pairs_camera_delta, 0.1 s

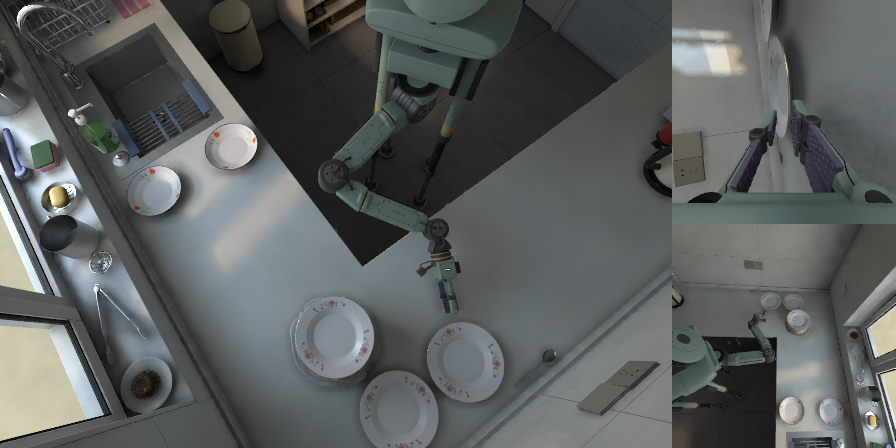R 360 258 1170, 19 98 -7, 0 7 100, 19. Base. Camera 2053, -5 -32 -95

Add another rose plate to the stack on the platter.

position x=+4 y=+28 z=+5 rotation rx=-0.2 ry=-0.4 rz=+0.1
